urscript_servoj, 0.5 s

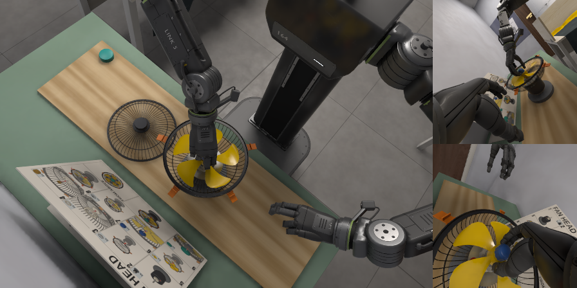R joints 117 26 -129 116 68 -30 55, 465 -9 170, -2 -3 -100, 66 75 -3, 36, tips 13 15 105, 20 63 105, 6 64 105, -8 33 55, -18 33 50. L joints 90 79 -99 109 141 -42 -69, 468 236 212, 14 -36 -92, -32 86 -39, 70, tips 13 2 105, 20 -80 105, 5 -80 106, -8 -34 55, -18 -33 50. Torso joints 731. Base. Camera 721 147 947, -34 -18 -92, -66 74 10
servoj([2.0460, 0.4459, -2.2554, 2.0274, 1.1945, -0.5172, 0.9669]) # right
rq_move(142) # right
set_thumb([0.013, 0.015, 0.105]) # right
set_index([0.020, 0.063, 0.105]) # right
set_middle([0.006, 0.064, 0.105]) # right
set_ring([-0.008, 0.033, 0.055]) # right
set_little([-0.018, 0.033, 0.050]) # right
servoj([1.5679, 1.3778, -1.7351, 1.8970, 2.4688, -0.7346, -1.2048]) # left
rq_move(35) # left
set_thumb([0.013, 0.002, 0.105]) # left
set_index([0.020, -0.080, 0.105]) # left
set_middle([0.005, -0.080, 0.106]) # left
set_ring([-0.008, -0.034, 0.055]) # left
set_little([-0.018, -0.033, 0.050]) # left
set_torso([0.731])
set_base([0.000, 0.000, 0.0000])

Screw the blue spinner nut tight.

servoj([1.6968, 0.5299, -1.8648, 1.6738, 2.1544, -0.8641, -0.8875]) # right
rq_move(143) # right
set_middle([0.006, 0.063, 0.105]) # right
set_thumb([0.013, 0.001, 0.105]) # left
set_little([-0.017, -0.033, 0.049]) # left
set_base([0.000, 0.000, -0.0001])
